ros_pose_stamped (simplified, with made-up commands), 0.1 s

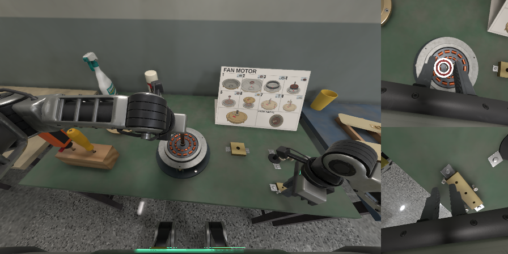R 238 -313 56, 0 0 -100, 84 -55 0, 19. L 400 60 178, 58 -6 -81, -12 -99 -1, 33. Base. Head 0 49. Camera 118 0 496, 66 0 -75, 0 -100 0
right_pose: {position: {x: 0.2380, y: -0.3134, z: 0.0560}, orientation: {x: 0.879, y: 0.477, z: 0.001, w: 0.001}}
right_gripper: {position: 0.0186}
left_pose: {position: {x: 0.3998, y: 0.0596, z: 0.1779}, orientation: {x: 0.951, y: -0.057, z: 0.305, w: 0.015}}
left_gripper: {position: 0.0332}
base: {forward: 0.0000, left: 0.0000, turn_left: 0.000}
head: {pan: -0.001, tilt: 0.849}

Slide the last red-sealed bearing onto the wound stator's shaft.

right_pose: {position: {x: 0.2379, y: -0.3133, z: 0.0558}, orientation: {x: 0.879, y: 0.477, z: 0.001, w: 0.000}}
left_pose: {position: {x: 0.4078, y: 0.0344, z: 0.1708}, orientation: {x: 0.945, y: -0.101, z: 0.308, w: 0.033}}
left_gripper: {position: 0.0000}
head: {pan: -0.001, tilt: 0.846}
